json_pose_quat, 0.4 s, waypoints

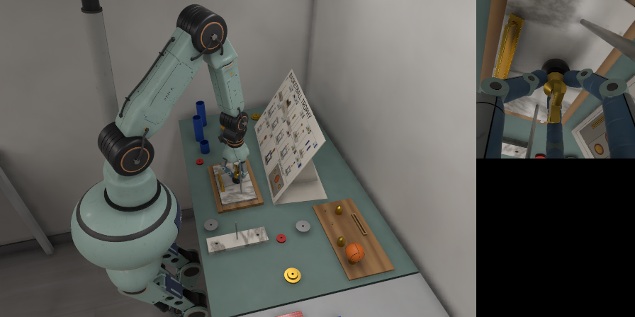R 311 154 61, 0 0 -100, 100 -9 0, 22, tips 0 -19 146, 16 10 146, -17 8 146. Base. Camera 137 -813 1010, 14 73 -66, 97 -22 -4
{"arm": {"position": [0.311, 0.154, 0.061], "rotation": [0.003, -0.737, -0.676, 0.000], "gripper": 0.022, "thumb": [0.000, -0.019, 0.146], "index": [0.016, 0.010, 0.146], "middle": [-0.017, 0.008, 0.146]}, "base": [0.000, 0.000, 0.000]}

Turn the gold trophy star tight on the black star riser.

{"arm": {"position": [0.311, 0.155, 0.062], "rotation": [0.002, -0.413, -0.911, -0.003], "gripper": 0.027, "thumb": [0.000, -0.022, 0.146], "index": [0.019, 0.010, 0.146], "middle": [-0.018, 0.010, 0.146]}}
